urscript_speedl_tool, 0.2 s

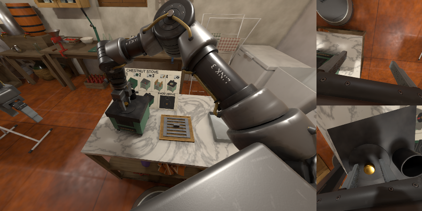R -179 421 414, 0 100 0, 23 0 97, 50. L -508 315 252, 0 100 0, -97 0 23, 110. Base. Head -23 46. Camera 635, 0 72 70, 100 0 0

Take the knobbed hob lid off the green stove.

speedl(in_tool([-0.003, 0.000, 0.006, 0.00, 0.00, 0.00]), a=5) # right
rq_move(140) # right
speedl(in_tool([0.000, 0.000, 0.000, 0.00, 0.00, 0.00]), a=5) # left
rq_move(0) # left
set_base([0.000, 0.000, 0.00])
set_head([0.00, 0.00])
